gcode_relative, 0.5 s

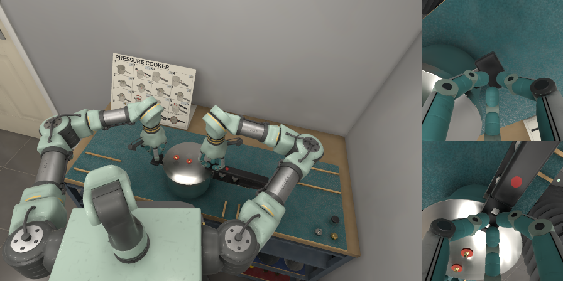R 405 -191 178, 2 0 -100, -95 32 -1, 10, tips 0 -13 146, 12 7 146, -11 6 146. L 475 27 144, 0 0 -100, 29 96 0, 12, tips 0 15 146, 12 -7 147, -12 -7 147. Base. Camera -151 -113 976, 64 -7 -76, -3 -100 7

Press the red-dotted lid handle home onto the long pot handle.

T1 G91 G1 X1.8 Y-1.1 Z22.0 A0.0 B0.0 C0.0 S9.9
T1 M100 (thumb) 0.0 -0.2 0.3
T1 M100 (index) -0.1 -0.1 0.3
T1 M100 (middle) 0.7 -0.9 0.1
T2 G91 G1 X1.1 Y-0.5 Z-0.6 A0.0 B0.0 C0.0 S12.5
